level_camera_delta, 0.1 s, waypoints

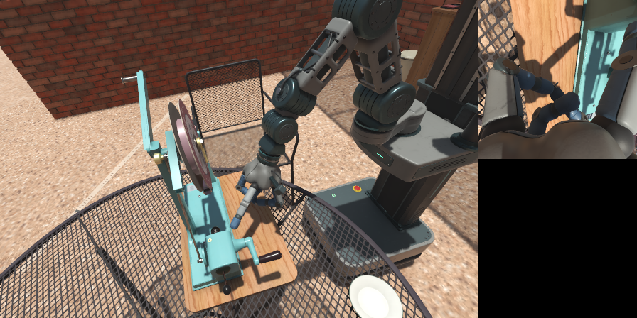R -19 563 411, -33 92 -22, -86 -20 48, 0, tips 0 -21 128, 126 0 136, 0 -4 130, 24 0 98. Camera 633, -7 67 74, 99 10 0

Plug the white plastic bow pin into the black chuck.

R494481500503481515501t500501499i500500499m500498498r500500500
